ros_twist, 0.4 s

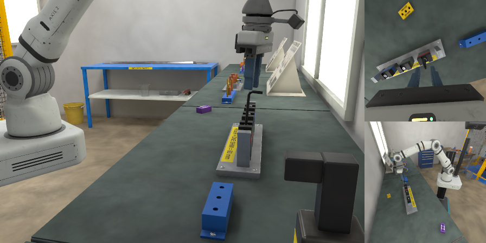R 423 -494 204, -2 7 -100, -96 -27 0, 26. Base. Camera -192 -951 323, 63 73 -27, 75 -66 -2

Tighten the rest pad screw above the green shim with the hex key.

twist: {linear: {x: 0.004, y: 0.006, z: -0.054}, angular: {x: -0.02, y: 0.00, z: 0.29}}
gripper: {position: 0.026}
cmd_vel: {linear: {x: 0.000, y: 0.000}, angular: {z: 0.000}}
